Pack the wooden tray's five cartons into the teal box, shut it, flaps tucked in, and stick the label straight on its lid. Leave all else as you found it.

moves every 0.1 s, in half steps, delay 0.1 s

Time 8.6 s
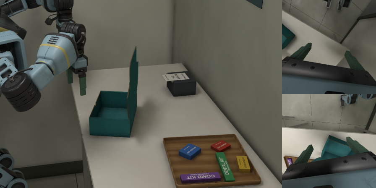C526 R442681635501600500450501587110e408655572 L417681744500600500450500587110e370637805

hold
R500494500 L500494500e502506501
R500480500e506496502 L500480500e506508500
R500464500501500498500e511492505 L500464500501500498500e507504496
R500462500e511488505 L500462500e505500495
R500472500e506486502 L498470499e505496495
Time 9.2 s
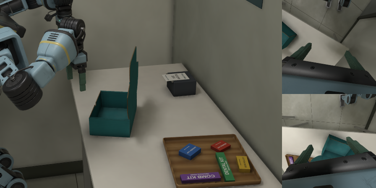C526 R442675635502600500450501587110e409654573 L417675744501600500450500587110e370638804

R500484500e502486499 L498484499e502496494
R500486500e499486498 L500486500e499492496
R500482500e499484498 L500482500e499490496
R500478500e499482498 L500476500e500488494
R500478500501500498500e499480498 L500478500e498488493
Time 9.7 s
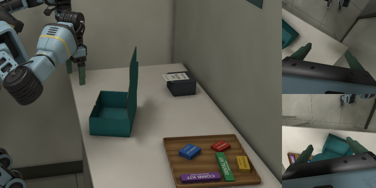C526 R442671635502600500450501587110e409649573 L416670744501600500450500587110e371636804

R500474500e500478500 L500474500e496484493
R498466499e500470500 L500468500501500498500e496478491
R501464498e498462499 L500466500e494474490
R501464498e496458499 L500464500e493476488
R500462500e496452499 L500464500e493478486
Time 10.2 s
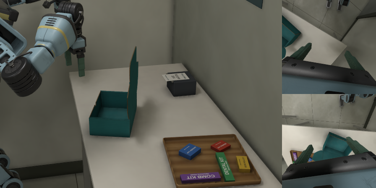C526 R442661634502600501450501587110e409642573 L416660744502600501450500587110e370630802

R500470500499500502500e495454497 L500474500499500502500e492486483
R500492500497500503500e495466497 L500494500499500504500e493502486
L502504501e498512491
R500506500
L500500500
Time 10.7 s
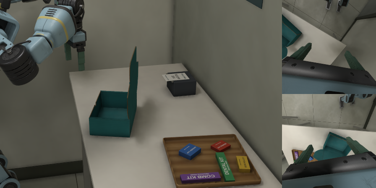C526 R442657635501600499450501587110e408632572 L417657744500600500450500587110e368629798

hold
hold
hold
B500498501
B499495501
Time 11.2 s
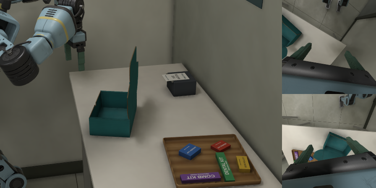C526 R442657635501600500450501587110e408632573 L417657744500600500450500587110e368629798

B498493502
B498491503
B498489504
B497486504
B497484505
